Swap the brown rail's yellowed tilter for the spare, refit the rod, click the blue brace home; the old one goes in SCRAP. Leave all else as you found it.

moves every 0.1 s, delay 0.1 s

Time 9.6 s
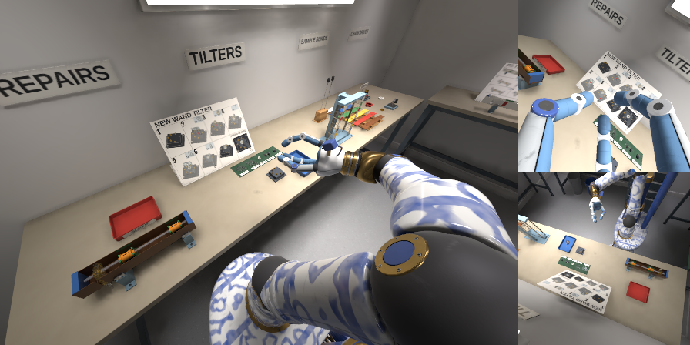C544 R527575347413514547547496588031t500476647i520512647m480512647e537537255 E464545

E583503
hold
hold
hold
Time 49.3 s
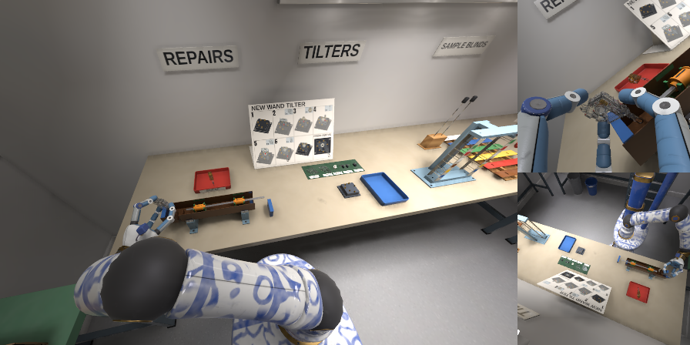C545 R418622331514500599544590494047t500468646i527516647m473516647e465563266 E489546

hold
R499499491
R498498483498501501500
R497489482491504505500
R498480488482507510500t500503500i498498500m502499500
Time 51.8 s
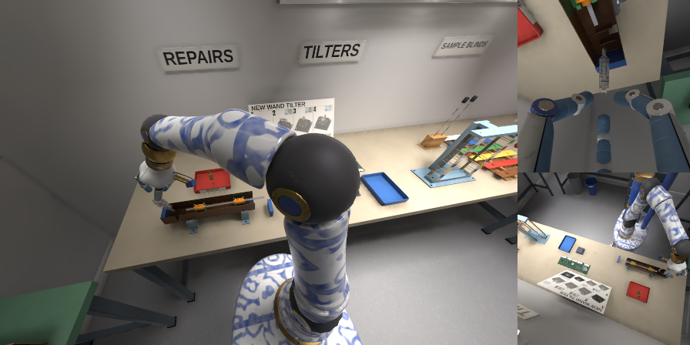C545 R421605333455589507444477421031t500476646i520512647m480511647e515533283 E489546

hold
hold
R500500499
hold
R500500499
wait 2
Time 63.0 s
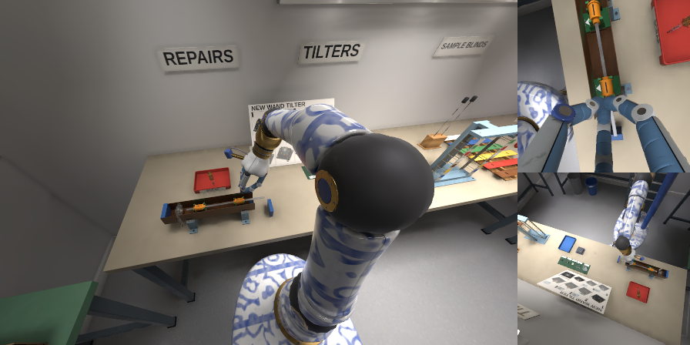C545 R489615345461591484547535581000t500493647i507504647m494504648e528531280 E489546

R529501505487524507500i495496497m506497497
R529501505487524507500m505497497
R529504505486524506500i495497497
R529508505486524506500
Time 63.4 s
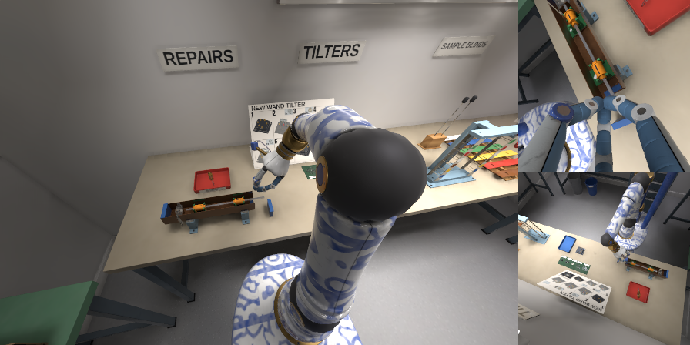C545 R501615348447583483567554552000t500492647i507503647m494503647e529532283 E489546

R526518505487523506500
R521527504489520505500t500504498e494507524
R512530502493513503500
R504527500497506501500
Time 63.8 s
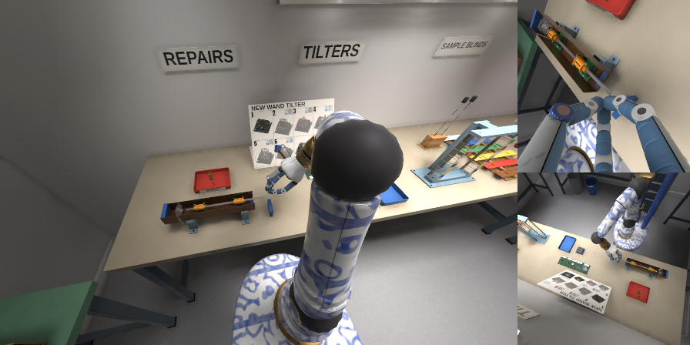C545 R511622350435575487573566517000t500492647i507503647m494503647e528534292 E489546

R500517499
hold
R500501500
hold
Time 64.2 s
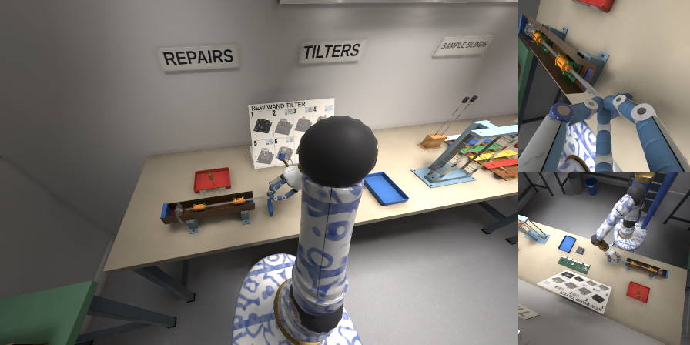C545 R512629350433574489573568511000t500492647i507503647m494503647e526535297 E489546

hold
hold
R500499500
hold
hold
Rm505498497
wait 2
R499500500
R498503500500501500500i496497497
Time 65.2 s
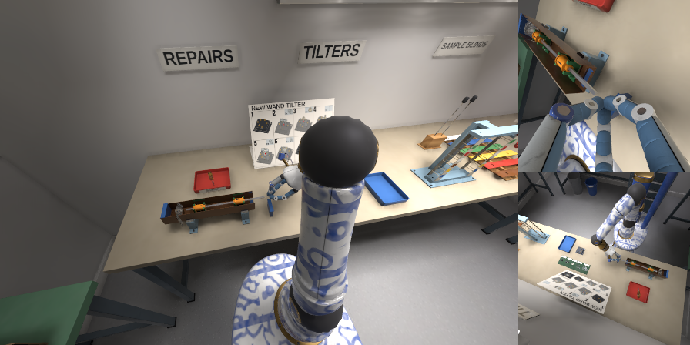C545 R512629350434574489573567511000t500492647i507503647m494504647e526535297 E489546

R498505499
R498505499501501499500t500503498
R497504499
R496503498
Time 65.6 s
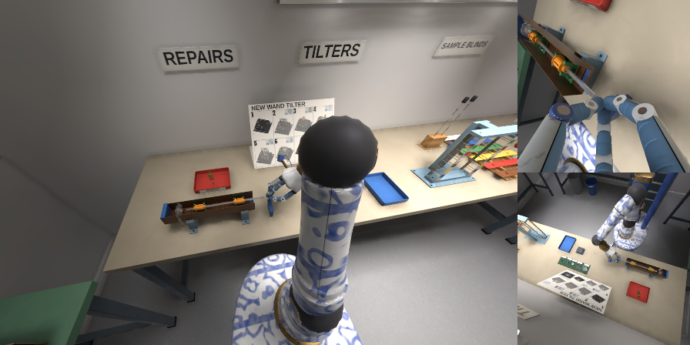C545 R511631350434574490574567511000t500492646i507503647m495504647e526535297 E489546

R495503499
R495502499
R494501499
R494500498
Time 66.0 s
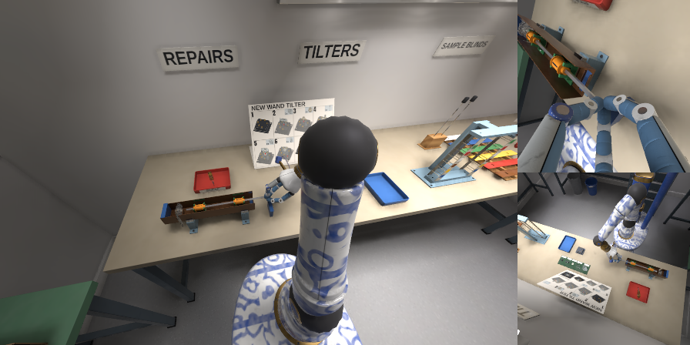C545 R509632349434575491574567511000t500492646i507503646m495504647e526535296 E489546

R494500498
R494500499
R494500500
R494500500
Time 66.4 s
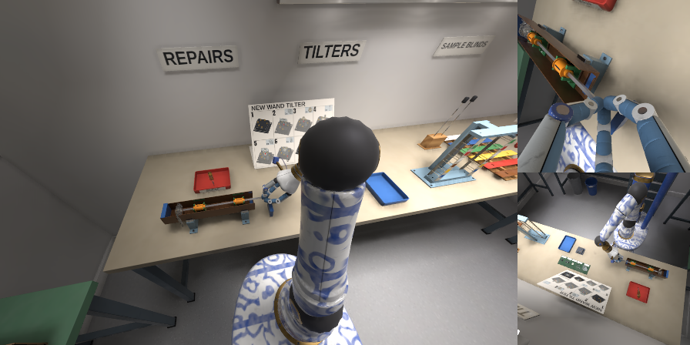C545 R507632348434575491574567511000t500492646i507503646m495504647e526535295 E489546

R494500500m504498497
R494500500
R494500500
R494499499
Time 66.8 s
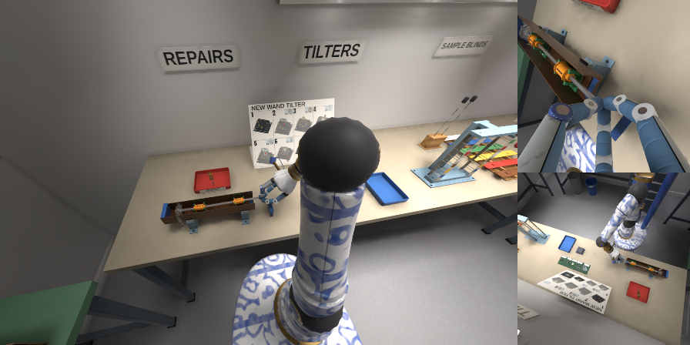C545 R504632348434575490574567511000t500492646i507503646m494504647e525535294 E489546

R495499499
R495500499
R494500499
R494500498
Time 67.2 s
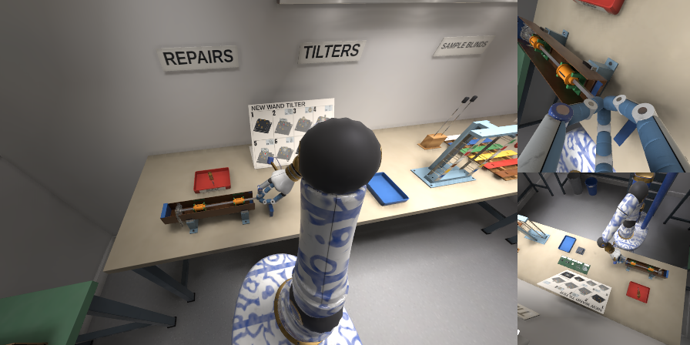C545 R502632348434575491574567511000t500492646i507503646m494504646e525534293 E489546

R494500498
R494500498
R494500499
R495499499
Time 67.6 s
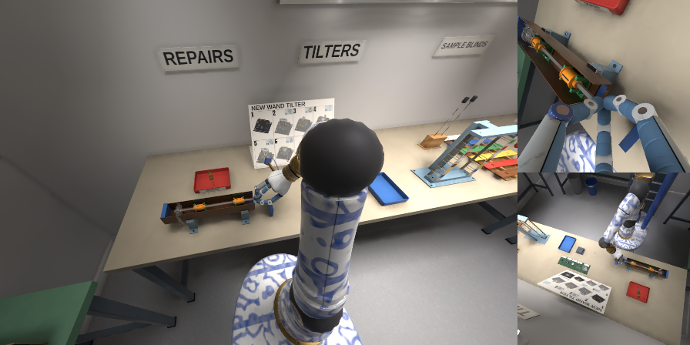C545 R499632347434575491574567511000t500492646i507503646m494504646e525534292 E489546

R495500499
R494500498
R494500498
R494499498t500504499
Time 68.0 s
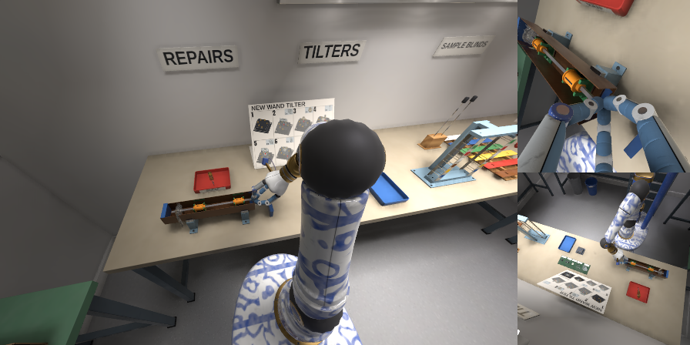C545 R497632347434575491574567511000t500492646i507503646m494504646e525534291 E489546

R494500499
R496500499
hold
hold
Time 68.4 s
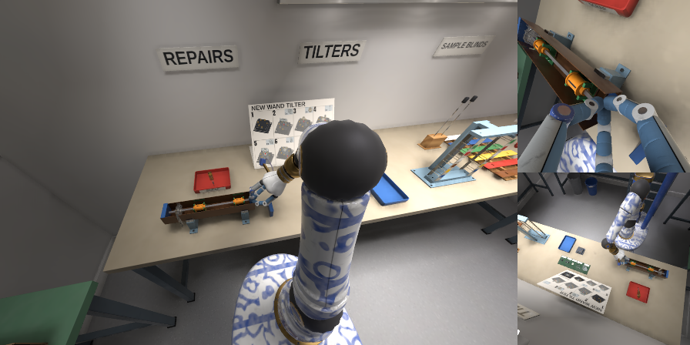C545 R495632346434575491574567511000t500492647i507503646m494504647e525534291 E489546

Rt500503498
hold
R507498501501500499500
R515495502501500498500
R522494500503499490500t500500499i499499499m501499499
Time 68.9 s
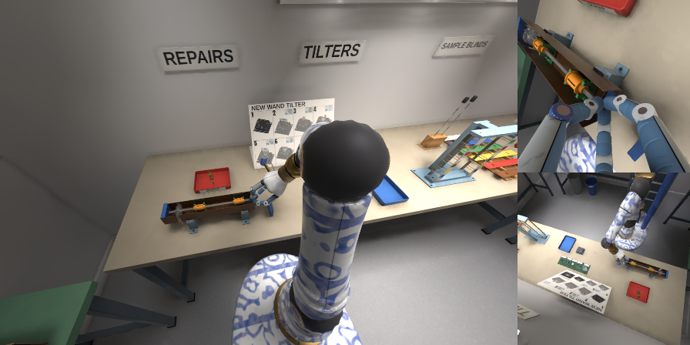C545 R497632346435575491574566512000t500492646i507503646m494504647e525533290 E489546

R524495497505498481500t500491500i507504500m492504500
R525495495507497474500t500484500i514508500m485509500
R526495495508497471500t500485500i514508500m485509500
R523495496508497474500
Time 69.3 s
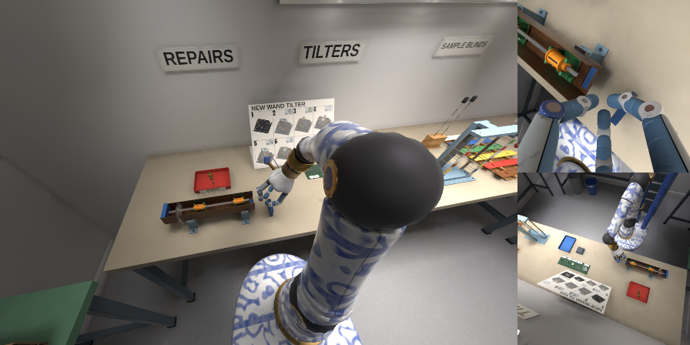C545 R508630345458590496589542518020t500481646i515508646m485509646e530531280 E489546

R518496496507497479500t500497500i504502500m496502500
R511497499504498486500
R504499500t500501500
Ri499500500
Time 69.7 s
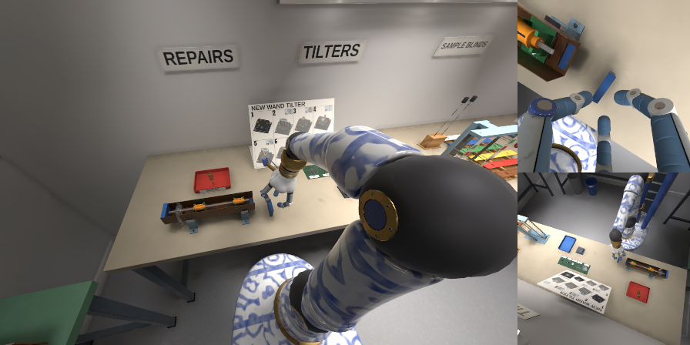C545 R515629345482598503596517524034t500475646i522511646m479513646e536530271 E489546

hold
Rm501499500
R498507501500502500500
R496516502500503500500
R495521502500504500500
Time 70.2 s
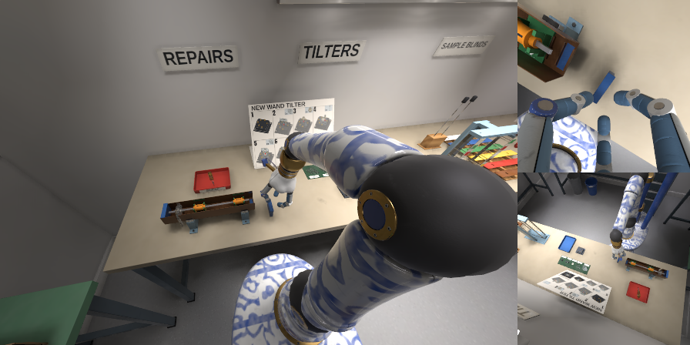C545 R514630345482598503596517523032t500476646i521511646m479512646e535530271 E489546

R496521502
R497519501500502501500
R498516501
R500510501
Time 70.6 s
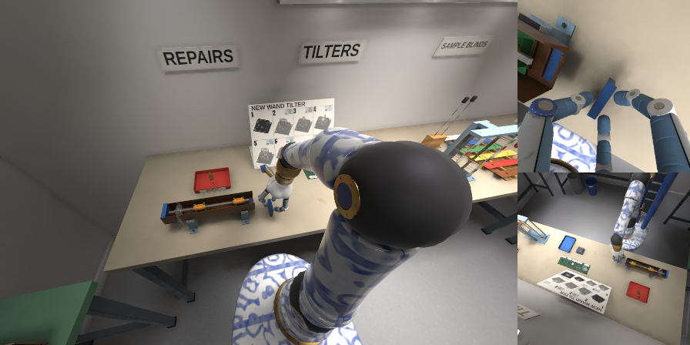C545 R513639345482598504597517519032t500476646i521511646m480512646e531531277 E489546

hold
hold
hold
Rt500504500i496499500m504498500
hold
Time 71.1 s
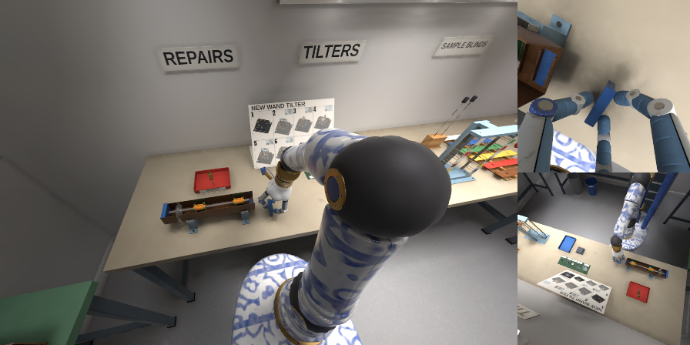C545 R513641346481598504597518518032t500476646i521511646m480512646e530531278 E489546

Rt500504500i496498500m504498500
Rt500504500i497498500m504498500
Rt500504500i497498500m504498500
Rt500504500i496498500m504498500
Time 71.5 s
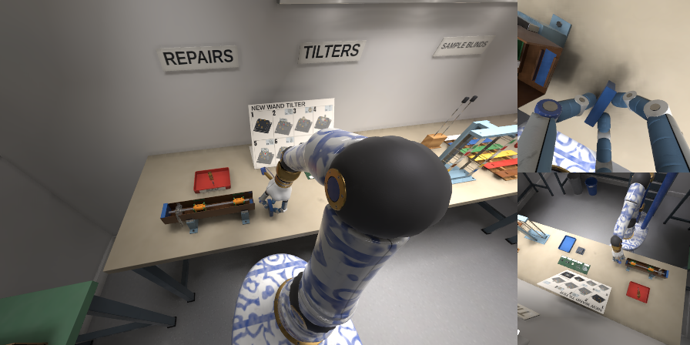C545 R513641346481598504597518518022t500481646i517510646m484510646e530531278 E489546

Rt500499500i496498500m504497500
Ri496497500m504497500
Ri496497500m505496500
Ri496497500m505496500
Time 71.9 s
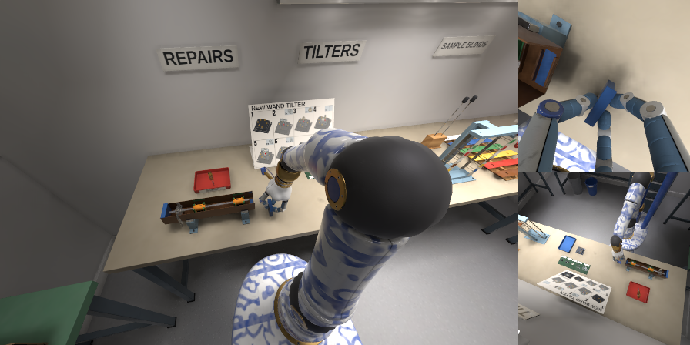C545 R513641346481598504597518518017t500481647i513508647m487508647e530531278 E489546

Ri495497500m506496499
Ri495497500m506496499
Rt500502499i497498498m504497497
Rt500510496i489494493m512492492
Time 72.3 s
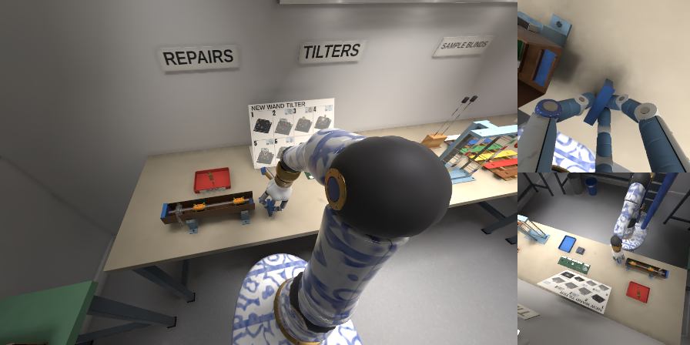C545 R513641346481598504597518518012t500480647i509506648m492506648e530531278 E489546

Rt500517492i482489487m519488486
Rt500521490i480487484m522486483
hold
hold
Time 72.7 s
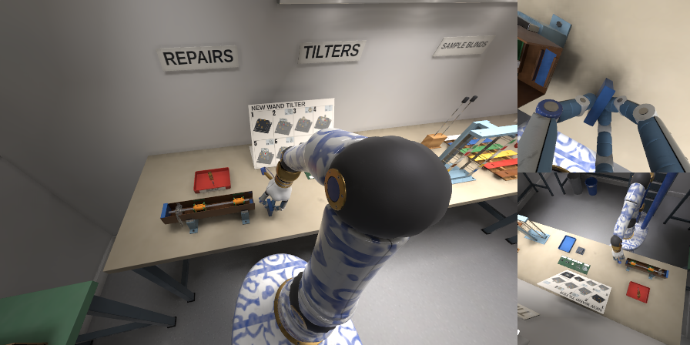C545 R513641346481598504597518518006t500482646i506504645m495505646e530531278 E489546

R500491500i479487484m520485484
R500480500501500499500
R499468499501500498500
R497459499500500497500
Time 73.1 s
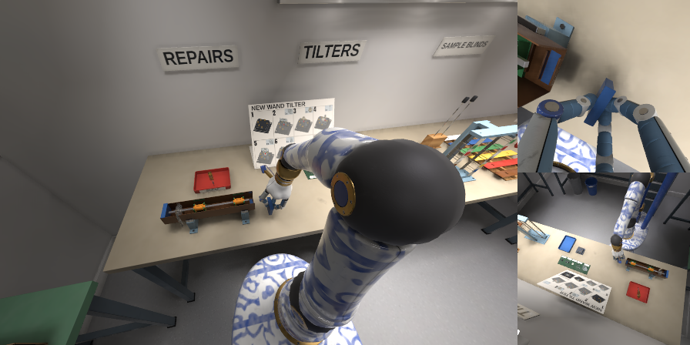C545 R513637346482598504597517518006t500482646i506505645m495505646e532530276 E489546

R493453499500499496500
R488454500500499496500
R476467500501499496500
R466482501500500496500
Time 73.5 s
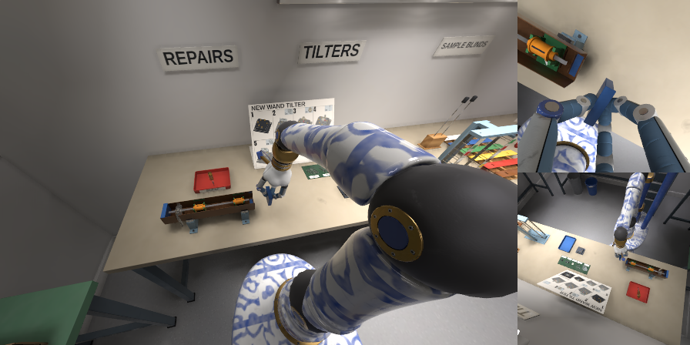C545 R510619345486599505597512519006t500482646i506505645m495505646e537530268 E489546

R465494501500500496500
R470500501t500519490i480487484m519484484
R483501500
R494501500
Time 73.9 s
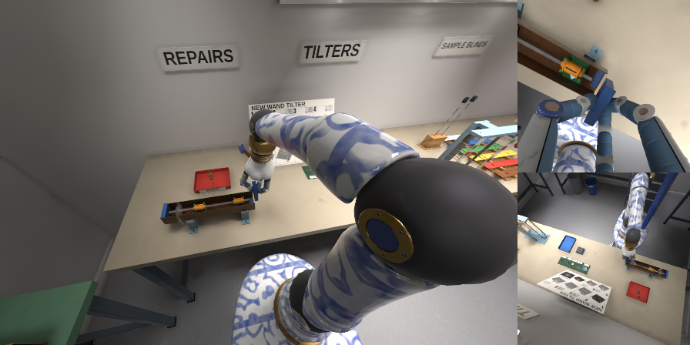C545 R497615346492599506598507520006t500482646i506505645m495505646e534530270 E489546

hold
R500500500
hold
R499502500
R499504501499499500500
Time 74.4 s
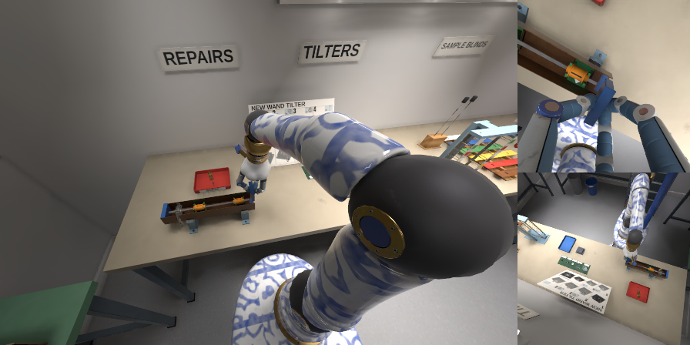C545 R495615346491599506598507520006t500482646i506505645m494505646e533530271 E489546

R498505501498499499500
R499506500
R499506500499500500500
R500505500m518483485
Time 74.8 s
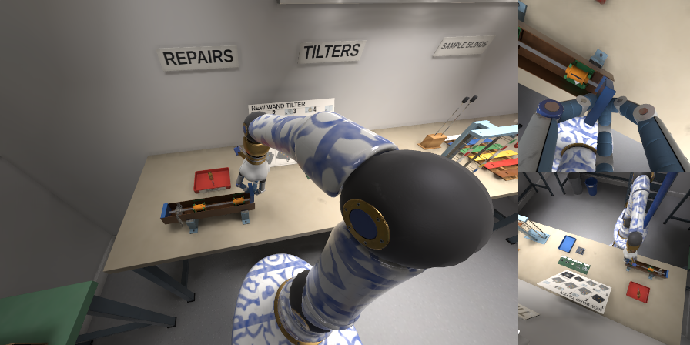C545 R495617346492600504598507520006t500482646i506505645m494505646e532530272 E489546

R500505500
R500506500
R500506500t500518490m522486482
R500506500
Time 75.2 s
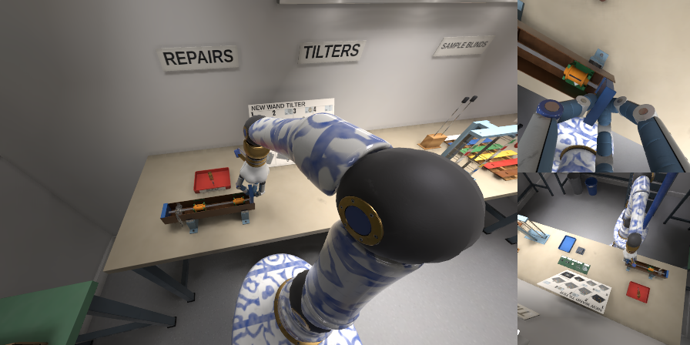C545 R494619346492600503598507520006t500482646i505505645m494504646e531530273 E489546

R500506500
R500506500
R500505500
R500505500
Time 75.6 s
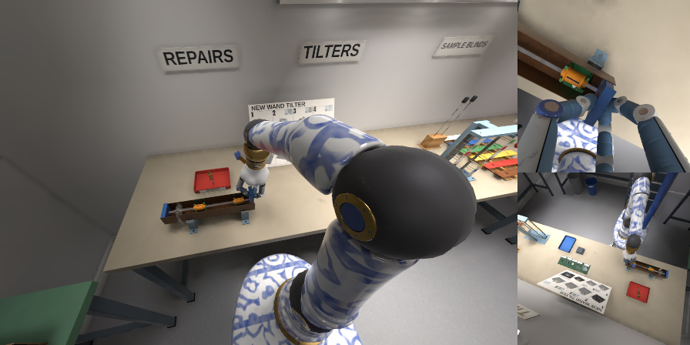C545 R495622346492600503598507520006t500482646i505505645m495505646e530530274 E489546

R500506500
R500506500
R500505500
R500505500
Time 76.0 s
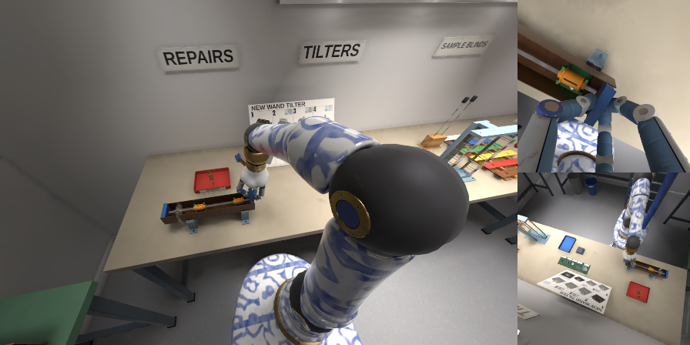C545 R495625346492600503598507520006t500482646i505505645m495505646e530530275 E489546

R500506500
R500506500
R500506500
hold
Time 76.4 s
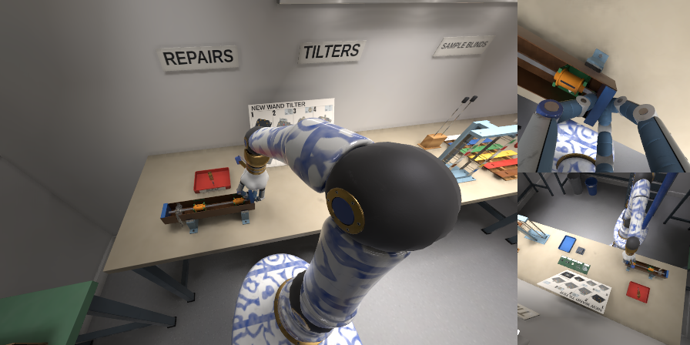C545 R494627346492600503598507520006t500482646i506505645m495505646e529531275 E489546

hold
R500501501t500518491
hold
Rt500519490i479486483m523485481
R500502500t500528482i469480469m533479467
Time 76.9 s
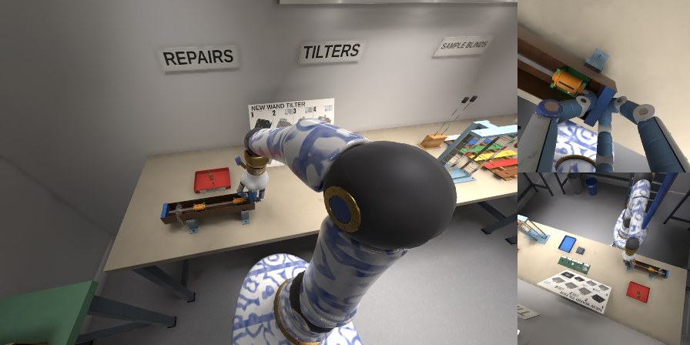C545 R494628346492600503598507520006t500482646i505505645m495505646e529531276 E489546

R500504500t500533478i465478462m537477460
R499506500i465478461m537477459
R498507500m536477459
R498509500
